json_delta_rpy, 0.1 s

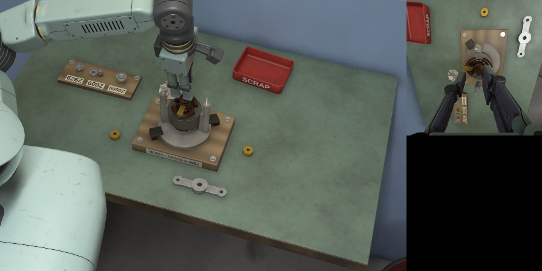R 627 -253 178, 18 -7 -98, -96 20 -19, 31. Base. Camera -308 -344 1166, 63 3 -78, 8 -100 3

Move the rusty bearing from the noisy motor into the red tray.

{"arm": {"position": {"x": 0.1, "y": -0.2, "z": -6.2}, "rotation": {"roll": 0.3, "pitch": 0.0, "yaw": -0.3}}}
